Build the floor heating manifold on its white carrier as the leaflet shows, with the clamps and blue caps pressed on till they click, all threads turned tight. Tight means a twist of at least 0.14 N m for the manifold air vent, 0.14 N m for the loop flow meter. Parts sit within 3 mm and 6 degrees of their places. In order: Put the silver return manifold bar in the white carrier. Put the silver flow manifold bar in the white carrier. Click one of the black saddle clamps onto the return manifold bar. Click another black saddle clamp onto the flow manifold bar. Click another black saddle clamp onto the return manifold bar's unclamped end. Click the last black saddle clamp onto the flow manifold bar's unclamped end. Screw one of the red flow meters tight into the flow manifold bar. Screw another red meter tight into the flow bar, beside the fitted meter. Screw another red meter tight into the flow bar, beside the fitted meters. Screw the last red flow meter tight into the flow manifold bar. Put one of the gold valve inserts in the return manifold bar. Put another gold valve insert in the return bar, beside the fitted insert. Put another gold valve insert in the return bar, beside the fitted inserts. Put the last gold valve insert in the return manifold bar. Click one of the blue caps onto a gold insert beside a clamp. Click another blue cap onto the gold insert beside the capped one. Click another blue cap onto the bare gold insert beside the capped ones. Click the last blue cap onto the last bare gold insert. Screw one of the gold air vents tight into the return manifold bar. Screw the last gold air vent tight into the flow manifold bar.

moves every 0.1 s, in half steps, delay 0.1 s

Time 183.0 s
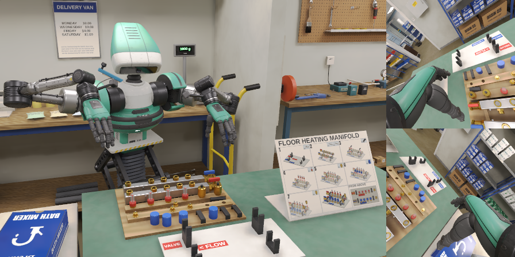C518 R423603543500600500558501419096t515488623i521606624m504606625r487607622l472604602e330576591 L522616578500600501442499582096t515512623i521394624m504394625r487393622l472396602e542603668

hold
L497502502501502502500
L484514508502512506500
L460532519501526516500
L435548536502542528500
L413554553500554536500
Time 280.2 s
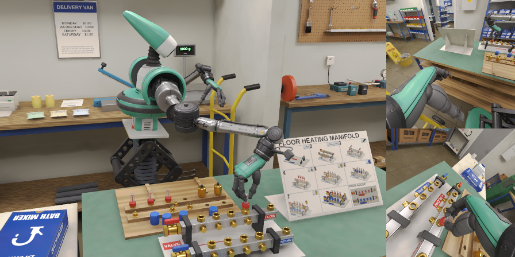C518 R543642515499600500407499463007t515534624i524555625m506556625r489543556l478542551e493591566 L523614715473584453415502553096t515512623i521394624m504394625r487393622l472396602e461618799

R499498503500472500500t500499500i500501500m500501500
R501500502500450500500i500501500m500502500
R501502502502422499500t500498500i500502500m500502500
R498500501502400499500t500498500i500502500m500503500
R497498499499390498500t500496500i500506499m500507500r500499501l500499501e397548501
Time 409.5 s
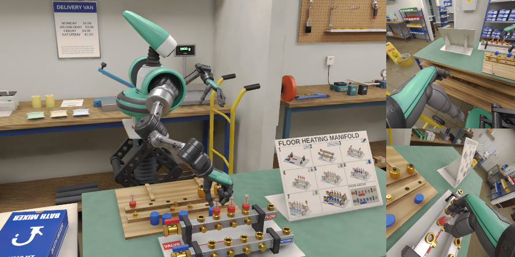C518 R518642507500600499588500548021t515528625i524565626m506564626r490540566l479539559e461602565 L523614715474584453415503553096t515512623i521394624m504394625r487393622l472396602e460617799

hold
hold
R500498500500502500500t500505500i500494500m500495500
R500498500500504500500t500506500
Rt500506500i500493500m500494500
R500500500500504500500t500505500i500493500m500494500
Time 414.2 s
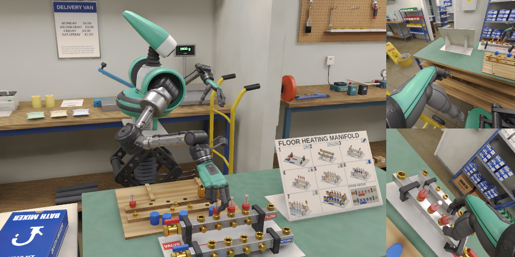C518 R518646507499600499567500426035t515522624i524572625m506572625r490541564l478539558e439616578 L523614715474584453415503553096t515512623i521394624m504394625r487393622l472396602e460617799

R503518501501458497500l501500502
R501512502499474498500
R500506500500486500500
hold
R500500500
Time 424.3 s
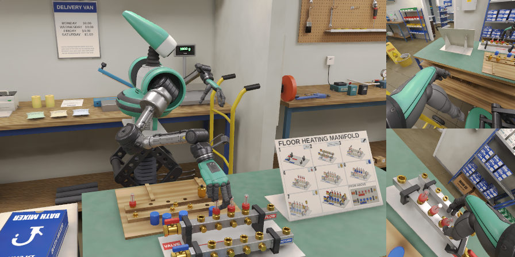C518 R522642508501600499551499414034t515522624i524571625m506572625r490540566l478539559e442616577 L523614715474584453415503553096t515512623i521394624m504394625r487393622l472396602e460617799

R555498514500496500500
R542504513500484500500
R526508509500474500500
R511514505500466500500
R504518502500460500500
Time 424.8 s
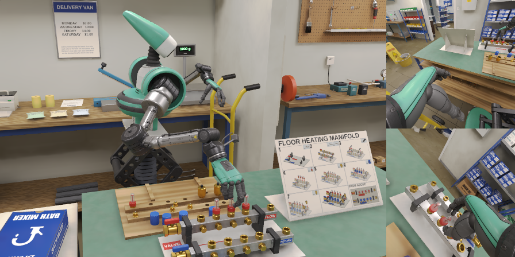C518 R531643511500600499562499421034t515522624i524571625m506572625r490540566l478539559e446616575 L523614715474584453415503553096t515512623i521394624m504394625r487393622l472396602e460617799

R499520503500458500500
R498518501500460500500e493494500
R500516500499464498500
R501512502499470498500
R501508502500480500500
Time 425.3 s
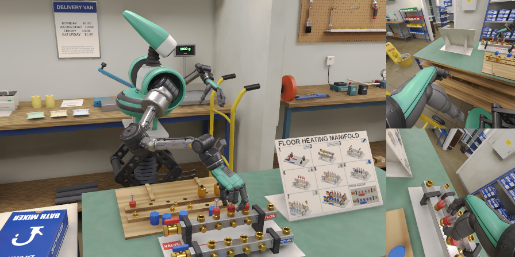C518 R531648512500600499586499449034t515522624i524571625m506572625r490540566l478539559e445615575 L523614715474584453415503553096t515512623i521394624m504394625r487393622l472396602e460617799

R500504500500488500500
R500502500500494500500
R498502501500496500500
hold
hold
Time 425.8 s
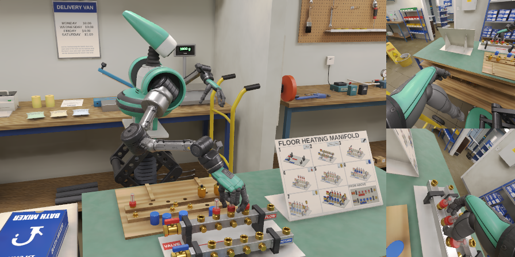C518 R531649512500600499589499455034t515522624i524571625m506572625r490540566l478539559e446615574 L523614715474584453415503553096t515512623i521394624m504394625r487393622l472396602e460617799

hold
R500500500500502500500t500505500i500495500m500495500
hold
R500500500500504500500i500495500m500495500
Rt500504500i500495500m500495500
R500500500500504500500t500504500i500495500m500495500
R500498500500506500500t500501500i500495500m500495500
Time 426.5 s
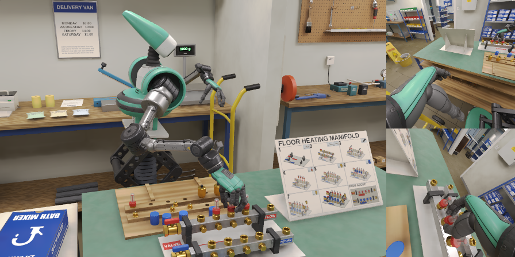C518 R531649512500600499588499453022t515527624i524564625m506565625r490540566l478539559e445615575 L523614715474584453415503553096t515512623i521394624m504394625r487393622l472396602e460617799

R500498500500512500500t500499500i500495500m501500500
R500500500500520500500i500495500
R499500498500536500500i500494500
R499500498500552500500t501507499i499497499m499496499
R499500498500562500500t501515496i498494497m499492497r500500497l500500498
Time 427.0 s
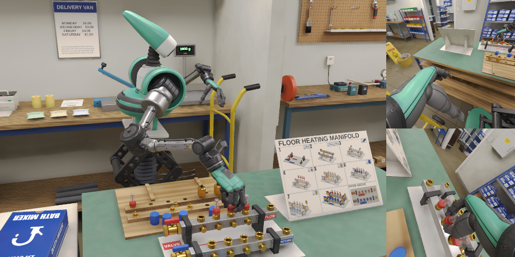C518 R532649511500600499577499436020t515526625i524558626m507565626r490540566l478539559e445616576 L523614715474584453415503553096t515512623i521394624m504394625r487393622l472396602e460617799

R499500498500568500500t502523492i498491495m499488495l501500497
R498498497500570500500t503527490i497488495m499485494r500500497e522502493
R498498497500570500500t505527490i497488495m499483493r500500497l501501498
R497498495501560502500r500500497l501500498
R494498494501546502500t508528489m499481491r500500497l500500498
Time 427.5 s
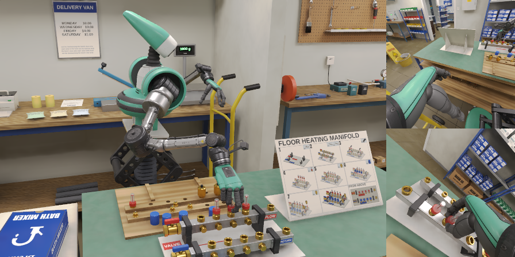C518 R533650512501600499528499404014t511531624i523555624m507565626r490540562l479540556e451618574 L524614715473584453415502553096t515512623i521394624m504394625r487393622l472396602e460617799

R492498496501528502500t510528489m498480491r500500497l500500498
Ri499492497l500500498
Rt512528489i499493497r500501497l500501498
hold
hold
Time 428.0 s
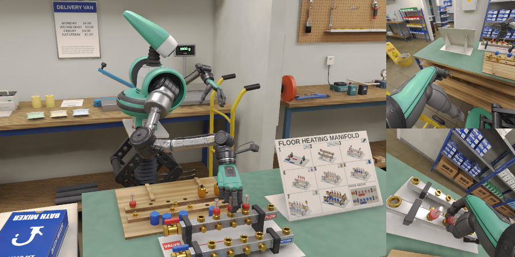C518 R533650511500600499512499401013t510531624i523553624m507565626r490541558l479540553e453618574 L524614715473584453415502553096t515512623i521394624m504394625r487393622l472396602e460617799

Rt506521493i499495498m499484494l500500499
R492496498500496500500t494503499i500499500m500495498l501500500
R489496502500484500500t491489503i501502501m500503501r500500501l500500501
R489498502501474502500t491489502i500503500m500504500l500500501
R489498502501468502500t491489502i500503500m500504500
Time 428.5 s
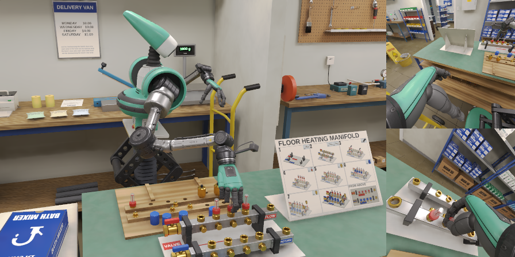C518 R533649511501600499519499402008t522536623i524553624m507564626r491541558l479541552e452618574 L524614715473584453415502553096t515512623i521394624m504394625r487393622l472396602e460617799

R493500500500466500500t491495500i500503500m500503500e476494504
R494500499500466500500t494495499i500507500m500505500r500500501l500499501
R494500499500466500500t498493500i501514501m500506500r500498503l500500503
R497500499500466500500t502494500i500516500m500503499r500498503l500500503
R500498500500468500500t503497501i499510501r500500505l500500503
